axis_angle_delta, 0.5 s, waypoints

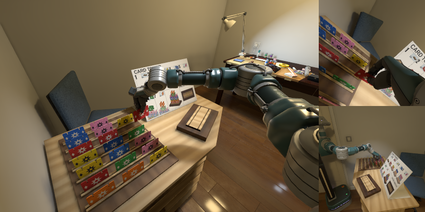R 533 -472 133, 0 -2 -100, 89 -46 1, 0, tips 15 39 124, 24 51 125, 7 52 125, -10 41 57, -22 41 51. Base. Camera 253 30 544, 29 -78 -56, -93 -36 2

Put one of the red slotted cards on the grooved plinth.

position: -9.7 -7.0 0.0; rotation: -0.30 0.01 0.95 5.6; gripper: 0.1; thumb: 0.1 1.2 -0.4; index: -0.2 -0.5 -0.2; middle: -0.1 -0.6 -0.3; ring: -0.1 0.1 -0.1; little: 0.0 0.1 0.0
base: 0.0 0.0 0.0
